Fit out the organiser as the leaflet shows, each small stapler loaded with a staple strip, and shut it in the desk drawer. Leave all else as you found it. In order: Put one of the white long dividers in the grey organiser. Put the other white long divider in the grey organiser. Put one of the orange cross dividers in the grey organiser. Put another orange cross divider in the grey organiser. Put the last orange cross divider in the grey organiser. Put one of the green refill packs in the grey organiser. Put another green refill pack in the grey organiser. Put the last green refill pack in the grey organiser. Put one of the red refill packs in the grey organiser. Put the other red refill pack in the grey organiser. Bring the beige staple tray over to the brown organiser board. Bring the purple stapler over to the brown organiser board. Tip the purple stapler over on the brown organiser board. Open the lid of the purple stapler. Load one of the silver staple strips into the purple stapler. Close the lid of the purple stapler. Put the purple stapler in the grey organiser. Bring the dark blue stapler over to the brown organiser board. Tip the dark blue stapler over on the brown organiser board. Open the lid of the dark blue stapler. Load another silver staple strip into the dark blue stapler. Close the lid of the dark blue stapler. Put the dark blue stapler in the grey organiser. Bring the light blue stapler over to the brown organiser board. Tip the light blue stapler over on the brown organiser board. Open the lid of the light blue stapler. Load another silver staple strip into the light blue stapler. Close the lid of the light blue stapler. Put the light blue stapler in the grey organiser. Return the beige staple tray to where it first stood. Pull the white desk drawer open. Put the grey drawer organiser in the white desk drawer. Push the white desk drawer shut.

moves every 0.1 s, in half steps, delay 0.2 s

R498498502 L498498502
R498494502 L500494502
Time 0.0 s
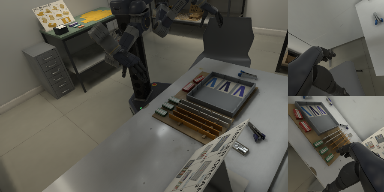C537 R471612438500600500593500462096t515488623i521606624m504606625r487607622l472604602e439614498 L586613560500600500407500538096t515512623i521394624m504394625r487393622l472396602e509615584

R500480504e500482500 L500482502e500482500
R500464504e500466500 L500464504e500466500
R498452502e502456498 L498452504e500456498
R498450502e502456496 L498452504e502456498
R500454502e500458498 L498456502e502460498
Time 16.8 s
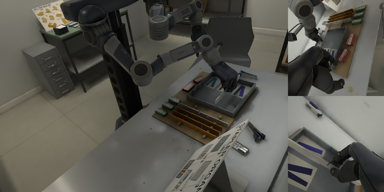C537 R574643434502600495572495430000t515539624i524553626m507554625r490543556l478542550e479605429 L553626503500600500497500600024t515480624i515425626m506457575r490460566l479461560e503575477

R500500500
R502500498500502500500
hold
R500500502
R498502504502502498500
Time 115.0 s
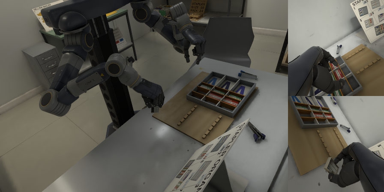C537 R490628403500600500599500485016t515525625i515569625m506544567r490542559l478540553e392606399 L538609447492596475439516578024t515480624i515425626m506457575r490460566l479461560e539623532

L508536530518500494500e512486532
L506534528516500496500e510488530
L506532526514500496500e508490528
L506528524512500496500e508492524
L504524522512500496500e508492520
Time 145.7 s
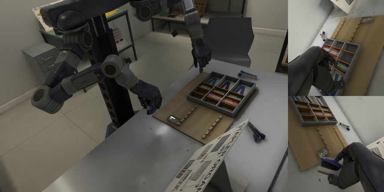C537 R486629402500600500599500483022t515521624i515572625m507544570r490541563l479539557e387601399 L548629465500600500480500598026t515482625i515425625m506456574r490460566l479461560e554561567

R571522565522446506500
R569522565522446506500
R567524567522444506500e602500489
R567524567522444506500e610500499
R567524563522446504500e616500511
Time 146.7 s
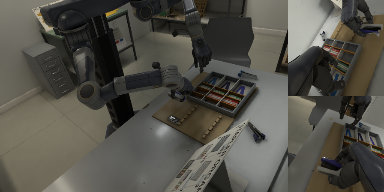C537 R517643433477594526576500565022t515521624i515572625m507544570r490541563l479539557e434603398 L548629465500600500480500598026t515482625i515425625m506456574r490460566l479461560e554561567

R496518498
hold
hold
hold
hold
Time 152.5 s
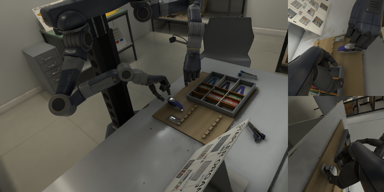C537 R501644437553574458566495575019t515523624i515571625m506543574r490540565l478539559e387619412 L526636445489599507534497594021t515478624i515429625m506457574r490460566l478461559e560574540

Rt500499500 L433522435502550510500e479542390
R498502498 L437520439502548510500e471536396
L458512465500530506500
L484502490
hold
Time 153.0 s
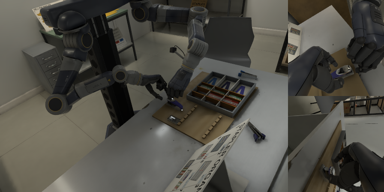C537 R500643438556570456566495575020t515522624i516572625m506543574r490540566l478539559e384620415 L510641429485598515569500572021t515478624i515429625m506456574r490460566l478461559e555584513

hold
L500500502500500500500
R500500500
R504506498 L498500502
R510518496500502500500 L500504504500502500500
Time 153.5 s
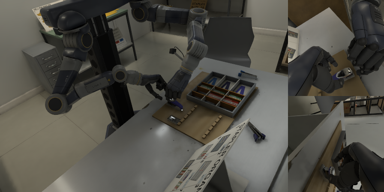C537 R500643438556570456566495575020t515522624i516572625m506543574r490540566l478539559e384620415 L510641429485598515570500572021t515478624i515429625m506456574r490460566l478461559e555584513

R514528494500504500500 L500510504500504500500
R516530492498504500500 L498510504500506500500
R516530492500504500500 L498514504
R512528492 L498522504
R508520494 L498524504
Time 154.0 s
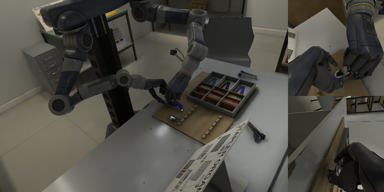C537 R504651436554571454568495573020t515522624i516572625m506543574r490540566l478539559e386623417 L510644430485598515572500569021t515478624i515429625m506456574r490460566l478461559e554586513

R502510498
R500502502 L498502502
hold
Rt501505500i500496500 Lt500496500i500504500
hold
Rt501505500i500496500 Li500505500
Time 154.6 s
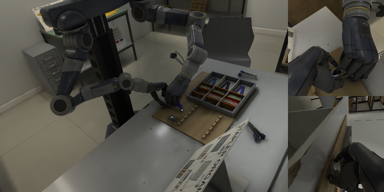C537 R505653435554571454569495573020t514522624i516572625m506543574r490540566l478539559e387624417 L509647430485598515572500569020t515478624i515429625m506456574r490460566l478461559e553588513

Rt501505500i499496500 Lt500497500i500505500
Rt501505500i499496500 Li500505500
Rt501506500i500496500 Lt500497500i500505500
Rt501506500i500495500 Lt500497500i501505500
Rt501506500i500500499 Li500500499
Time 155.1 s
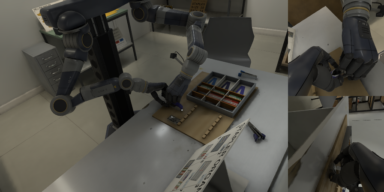C537 R505654435554571454569495573011t514528625i515566625m506543574r490540566l478539559e387624417 L509647430485598515572500569012t515473624i515436626m506457574r490460566l478461559e553588513

Rt501504499i500496499 Li500505499
Rt502508497i501492498m500500497r500500497l501500498 Lt500493498i501509497m500500497r500500498l501500498
Rt502508497i502491498 Lt501492498i502510497r500500497
Rt501505499i501494499m500500497r500500497l501500497 Lt501491498i502510497m500500497r500500497l501499497
Rt501504499i500495499m500500497r500500497 Li501509498m500500497r500500497
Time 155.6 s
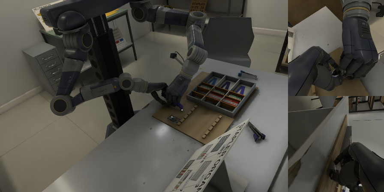C537 R505654435554571454569495573008t514531624i515565625m506544573r490540565l479539558e387624417 L509647430485598515572500569010t515472624i515438625m506456572r490460565l479461558e553588513

Rm500500497l500500498 Lm500500497r500500497l501500498
Rm500500497r500501498l500501499 Lm500500497r500500497l500500498
hold
Lm500500497r500499497l500500498
hold
Lm500500497r500499498l500499498
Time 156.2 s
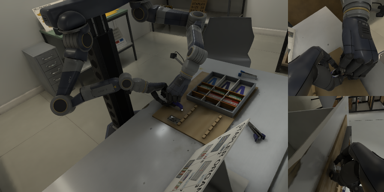C537 R505654435554571454568495573009t514530624i515564626m506544568r490541561l479540555e387624417 L509647430485598515572500569009t515472624i515438626m506456567r490460560l479460554e553588513

R500500502
Lm500499498r499499498l500499498
hold
hold
R500500508498498500500 L500498508r500498500l500499500
R500500514 L500498516500498500500
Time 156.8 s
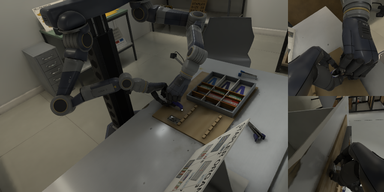C537 R505654435554571454569495573009t514530624i515564626m506544568r490541561l479540555e387624417 L509647430485598515572500569010t515471624i515438626m507455563r490458556l478459551e553588513

R498500518500496500500 L500498520500496500500
R498500518500496500500 L500498520500496500500
R500500516500496500500 L500500518500496498500
R500500514500496500500 L500498516500496500500e506492516
R498500510 L502492510500498500500
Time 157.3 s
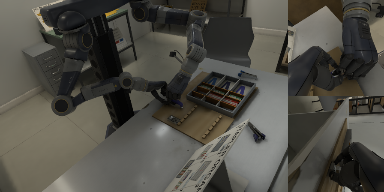C537 R505654439555570456566495575009t514530624i515564625m506544568r490541561l479540555e388624417 L510647434486598515570500572010t515471624i515438626m507455563r490457556l478458551e555588518

L504488502
L504484496
Rt502506499i501494499l500500499 L506480494
Rt502505499i501495499r499501499 L510478490
L516476486498500498500
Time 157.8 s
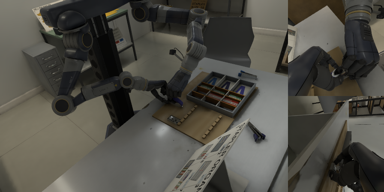C537 R505654440556570456565495576009t514530624i515564626m506544568r490541561l479540555e388624417 L511644434485598515569500572010t516471624i515438626m507455563r490457556l478458551e556586518

Rt502506499i501494498 L520474482494500494500
Ri501493498m500500499r500500499 L522476480490500490500
Rt502508498i501492498m500501498l500500499 L526482476488500488500e502482494
Rt502509498m500501498r500501498l500501498 L530490472488500486500
Rt502510497i501491497m500500497r500501498 L530498472488500486500
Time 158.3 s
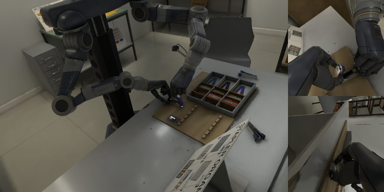C537 R505654440556570456565495576009t514530624i515564625m506544567r490541559l478540554e388624417 L517638429492599508569500572010t516471624i515438626m507455563r490457556l478458551e556582517

Rm500500497r500501498l500501498 L530506472488500488500
R500500502r500501498 L528516474486500488500
Rt502508498i501492498 L524522478486500486500
Rt502507498i501493498 L520526482488500486500e498506498
Rt502508498i501492498 L516530486490500488500e498506500
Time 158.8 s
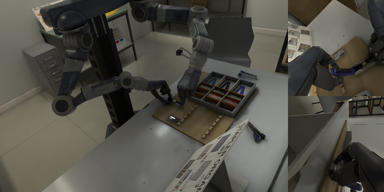C537 R505654440556570456565495576009t514530624i515564625m506544563r490543556l478542551e388624417 L526641420504600496569500572010t516472624i515438626m507455563r490457556l478458551e555583515

Ri501493498m500500501 L510530490490500490500
Rt502505499i501496499m500500502r500499501l501499501 L506526494490500492500
Rm500500503r500499502l501499502 L504520498494500494500
Ri501494499r500499502 L502514500
Rt502507499
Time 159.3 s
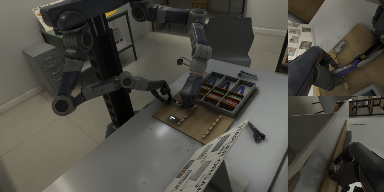C537 R505654440556570456565495576009t514530624i515564625m506544565r490542557l478541552e388624417 L529649417512599488569500572010t516472624i515439626m507455563r490457556l478458551e555586515

Rt502508498i501492498
Rt502509498m500500499r500501499l500501499
Rt502510498i501491498m500500498r500501498
Rt502507498i501493498 Lt499493498i501507498
Rt500502499i500498499m500500501r500499500l500499500 Lt500498499i501502499
Rt500499500i500501500r500499501l500499501 Lt500501500i500499500
Rt500498500i500502500 Lt500502500i499498500
Rt500496500i500503500r500500501 Lt500503500i499497500
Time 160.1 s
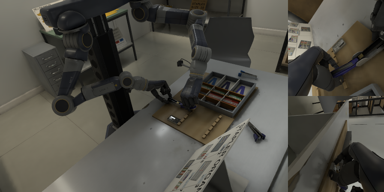C537 R505654440556570456565495576010t514530624i515565625m507544565r490542558l478541552e388624417 L529650417513598488569500572012t516473624i516437625m507455563r490457556l478458551e555587515

Rt500495500i500504500 Lt500504500i500496500
Rt501493500i500504500m500499503r500500503l501499502 L498500502i500494500m500502503r500502503l501502502
Rt502494500m500498504r500500504l501498503 Lt500501500m500503505r500501503l500501503
Rt503495500m500500506l501498503 Lm500501509r500502506l500501504
Rt503496501m500500505l501499503 Lt499499500r500501503l500501503
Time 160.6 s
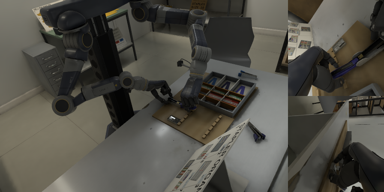C537 R505654440556570456565495576018t513524624i515570625m507543568r490542561l479539555e388624417 L529650417513598488569500572018t516477624i515431626m507457566r490458559l478459553e555587515

Rm500500502r500500502l500500502 Lm500498504r500500502l500500502
Rm500500502l500500502 Lm500499502r500500502l501502503
R494496504r500500502 L498494502
R476476518t503497500l500500501 L498466510500498500500r500500502l501501503
R460456532r500499501l500501501 L498440518r500500502e512466516
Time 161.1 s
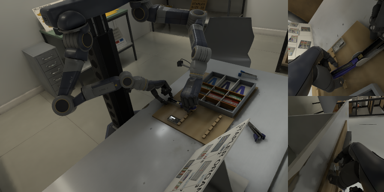C537 R505653440556570456565495576021t515521625i515571625m507543573r490542564l479538558e388624417 L529649417513598488569500572018t515476624i515430626m507456573r490459563l479461558e555587515

R468466524t500502500e488484488 L496454514500498500500m499500501e508472510
R488488510t499503500r500499501e508472462 Lr500501501e502492502
Re517468452 Lr500501501
R502498500500502500500t499503500i500497500e517468458 L504500504500500502500
R498488494508514500500t499505500i500496500e506494490 L512496536504492506500
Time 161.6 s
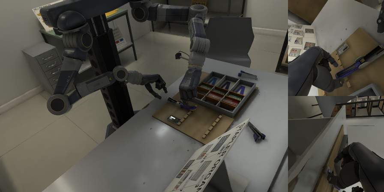C537 R499647445556570456565495576020t516522624i515571625m507543574r490540566l479539559e386619412 L529641419513599488568500573018t515476624i515430626m506457574r490460566l479461560e556582518

R494480486518530502500t499505500i500496500e494524528 L525492570506482510500
R502482472524544504500t500505500i500495500e501548554 L531490586508478510500
R513488456530554504500t500505500i500495500e517560566 L533492588508478512500
R519494446532558504500t500504500i500495500e533564572 L533494586508478512500
R519494444532558504500t500504500i500495500e547562575 L531494580508480512500
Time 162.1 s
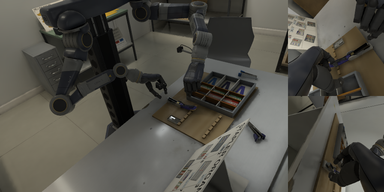C537 R499644438540580455586485549009t515529624i515564625m507543574r490540566l479539559e388626420 L535640437506600495556501583018t515476624i515430626m506457574r490460566l479461560e559580535

R517492444532558502500t500504500i501495500e561556575 L519496552506488508500
R515492446532556502500t500505500i501495500e569546565
R513496444532556504500t499505500e572524529 L498498500502500500500
R515498442532558506500t500503499i500496499e568498479 L498498498
R517496442532558504500t500501500i500499500e561482447
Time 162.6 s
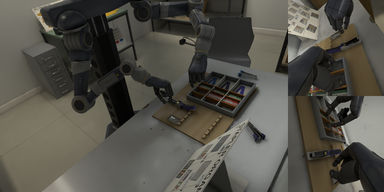C537 R503643422514594468598482491000t515536625i516557626m507543574r490540566l479539559e404639436 L539639448500600500548500588018t515476624i515430626m506457574r490460566l479461560e559580547

R517492442532558502500t500503499i500497499e557476443
R515492442532560502500t501507498i501494498m500500498r500500498l500500498e555474449
R513496446530558502500t500500501i500501500m500500501r500500501l501500500e551474459
R510508464520538502500t500498501r500500501
R504518484508516500500l500500501
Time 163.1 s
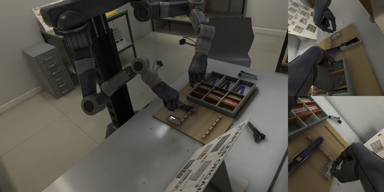C537 R508643407500600496577498436000t515540624i517553624m507543573r490540565l479539558e420633423 L539639448500600500548500588018t515476624i515430626m506457574r490460566l479461560e559580547

R498526496t500499500
R496528500
R498518500
hold
hold
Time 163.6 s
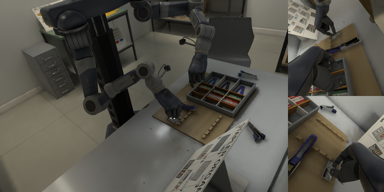C537 R508649405500600500572500431000t515538624i516556625m507543575r490540566l478539559e419634425 L539639448500600500548500588018t515476624i515430626m506457574r490460566l479461560e559580547

R498500500
hold
hold
hold
L496498498
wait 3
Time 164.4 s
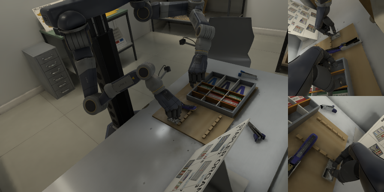C537 R508649405500600500572500431000t515538624i516556625m507543575r490540566l478539559e419634425 L539639448500600500548500588018t515476624i515430626m506457574r490460566l479461560e559580546

R498506502
R498512502
R498512502
R498508502t500495500i499505500
hold
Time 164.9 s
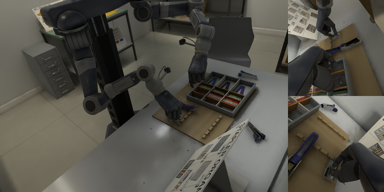C537 R508651405500600500572500431000t515538624i516556625m507543575r490540566l478539559e419635427 L539639448500600500548500588018t515476624i515430626m506457574r490460566l479461560e559580546

R498502500t500495500
hold
R498500500t500494500i500504500
R500496500i500505501
R502490498498500498500t499494501i499505501
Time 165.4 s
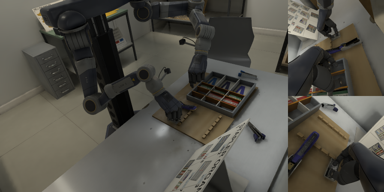C537 R508652405500600500572500431004t515533624i516560625m507543575r490540566l478539559e418635427 L539639448500600500548500588018t515476624i515430626m506457574r490460566l479461560e559580546

R504490496490500488500t500499500i499501500
R504492494482500480500t500501500
R504496494478500476500t500502500i500499500
R504496496478500476500
R502496500486500486500t500501500
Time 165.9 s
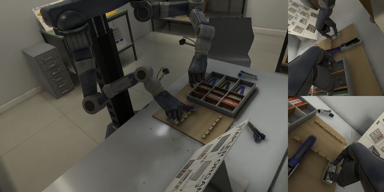C537 R510650403512599488571483432009t515529624i515564625m507543575r490540566l478539559e414638434 L539639448500600500548500588018t515476624i515430626m506457574r490460566l479461560e559580546

hold
hold
hold
R498504498 L498500502
R498508498e496500498
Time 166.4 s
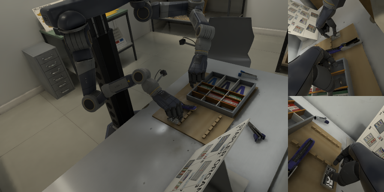C537 R511650403518597482570475433008t515530624i515564626m507543575r490540566l478539559e412640439 L539639448500600500548500588018t515476624i515430626m506457574r490460566l479461560e559580546

R498508498e496500498
R498506498e496500500
hold
R502504498
hold
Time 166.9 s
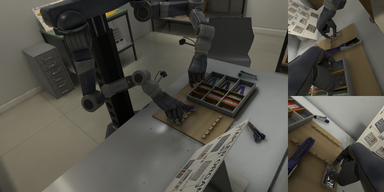C537 R511651403518597482570474433007t515531624i515564626m507543575r490540566l478539559e411640439 L539639448500600500548500588018t515476624i515430626m506457574r490460566l479461560e559580546

R502504496
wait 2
Rt501502500
hold
Rt501503500
R500502498
R500498498
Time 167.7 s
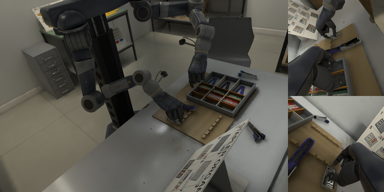C537 R511651402518597482570475433010t515529625i515564626m507543575r490540566l478539559e412640437 L539639448500600500548500588018t515476624i515430626m506457574r490460566l479461560e559580546

R500494498t501504499
R500490498
R500486498
R502484498t500499500
R504486498
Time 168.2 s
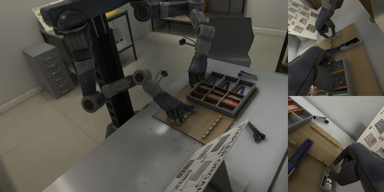C537 R512649402518597482570475433007t516532624i515564626m507543575r490540566l478539559e413639436 L539639448500600500548500588018t515476624i515430626m506457574r490460566l479461560e559580546

R504490496
R506492492
R508494492
R508494492
R506494492500500498500
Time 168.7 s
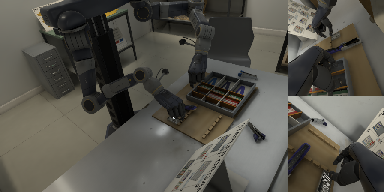C537 R514647400518597482570475433008t515531624i515564626m507543575r490540566l478539559e415637431 L539639448500600500548500588018t515476624i515430626m506457574r490460566l479461560e559580546

R504490496
R500486500502500502500i500499500
R494494504510500510500t500503499i501496499m500500498r500500499l500500499
R490506506518500518500t499502500i500498500m499500500r499500500l501500500
R492510508522500524500t500502500i500497500m500500499r500500499
